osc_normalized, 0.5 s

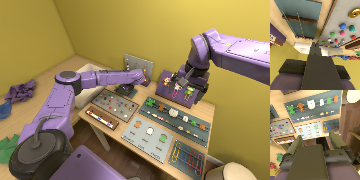R 488 38 286, 0 0 -100, 0 -100 0, 94. L 547 427 56, -1 62 -79, -100 1 2, 1. Base. Camera 117 42 657, 57 36 -74, 53 -85 0

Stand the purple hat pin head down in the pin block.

[0.000, 0.000, 0.000, 0.000, 0.000, 0.000, -1.00, -0.319, -0.120, 0.048, -0.538, 0.097, -0.118, 0.99, 0.000, 0.000, 0.000]
